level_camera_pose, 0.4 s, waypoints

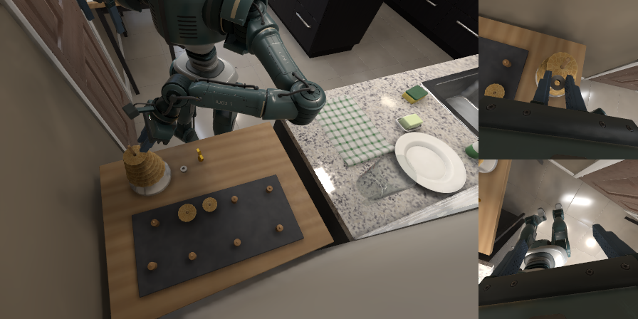R -384 395 676, 0 100 0, -88 0 48, 110. L -238 531 329, -58 78 -23, -36 0 93, 23. Base. Camera 758, 6 88 48, 100 -7 0
R404599419500600500412500548110 L440633332442578477464500593023 B500500500

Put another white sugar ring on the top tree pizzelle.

L436627334442579480468500595020
